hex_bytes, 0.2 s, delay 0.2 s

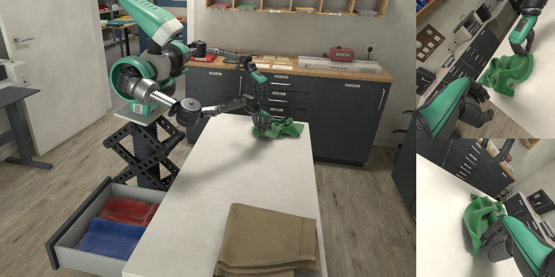R 284 696 1419, 13 99 -4, 66 -6 74, 2, tips 13 33 125, 22 50 125, 1 50 127, -12 47 121, -28 49 109. L 308 599 1677, 8 100 -2, -73 7 68, 23, tips 15 -27 124, 21 -66 126, 4 -66 125, -12 -67 122, -28 -69 109. Base. Camera 1520, 1 47 88, 100 -2 0

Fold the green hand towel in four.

7E36F97D9800800800FFF800800800800800800800800800800800800800800800800800800800800800C04800800800800800800800800800800800800800800800800800800
